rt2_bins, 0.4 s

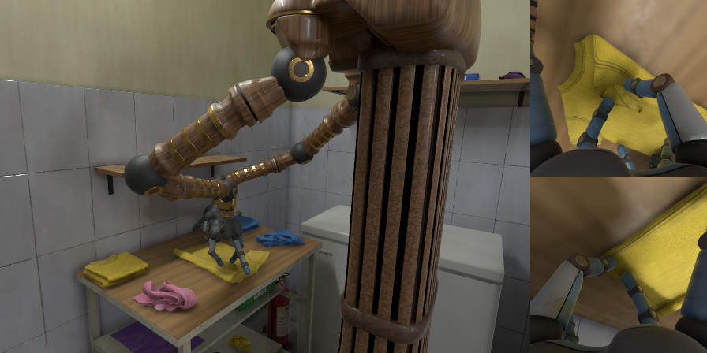R 734 -139 22, 5 10 -99, 5 99 11, 20, tips 0 -20 179, 146 0 158, 0 20 179, -146 0 157. L 491 36 51, 0 0 -100, 30 95 0, 29, tips 0 24 179, 146 0 158, 0 -24 179, -146 0 158. Base. Camera -284 890 592, 57 -81 -17, -82 -58 3

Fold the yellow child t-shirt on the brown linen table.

0 128 128 128 128 128 128 229 128 128 128 128 128 128 128 128 128 128 128 128 128 130 129 126 128 130 218 128 128 128 128 128 128 128 128 128 128 128 128 128 128 128
